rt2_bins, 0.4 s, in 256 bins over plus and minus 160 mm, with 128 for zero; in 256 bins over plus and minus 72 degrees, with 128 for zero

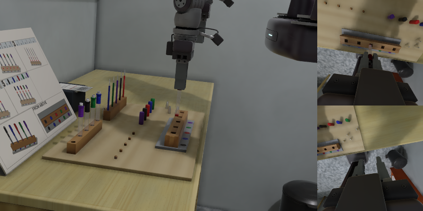R 347 -322 258, 0 0 -100, 0 -100 0, 34. L 364 6 156, 0 1 -100, 1 -100 -1, 13. Base. Camera 256 1071 369, 15 -96 -25, -98 -17 9

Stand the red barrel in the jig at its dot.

0 128 128 128 128 128 128 162 126 126 123 128 128 128 254 128 128 128
